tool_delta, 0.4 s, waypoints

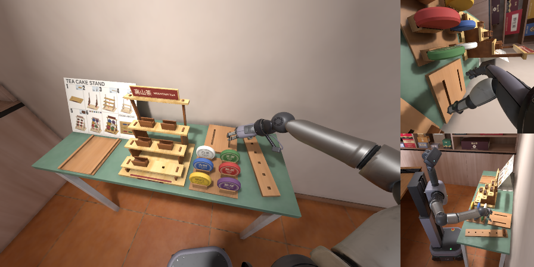R 177 447 416, 1 87 49, -100 0 2, 78, tips 13 -6 104, 19 84 106, 5 85 105, -9 34 55. Base. Head -5 45. Camera 559, 0 71 71, 100 0 0

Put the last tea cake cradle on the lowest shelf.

R439404580498499496500t500500500i500501499m500501500r500501499 B500500500 E500500
